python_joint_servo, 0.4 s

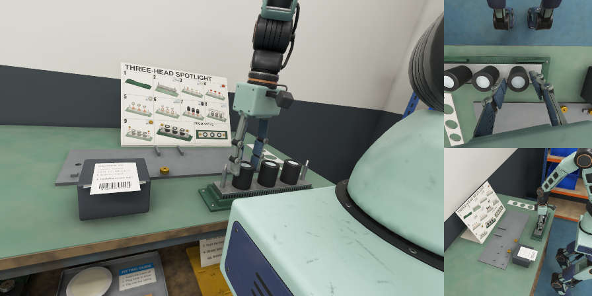R joints -32 23 -41 135 29 31 133, 362 -30 94, -1 0 -100, -26 97 0, 56. Torso joints 363. Base. Camera -36 254 291, 83 -45 -33, -42 -90 15
arm.servo_j([-0.558, 0.404, -0.715, 2.350, 0.514, 0.546, 2.314])
arm.gripper.move(0.056)
torso.move(0.363)
base.move(0.000, 0.000, 0.000)

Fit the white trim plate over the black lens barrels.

arm.servo_j([-0.605, 0.350, -0.778, 2.335, 0.445, 0.599, 2.366])
arm.gripper.move(0.060)
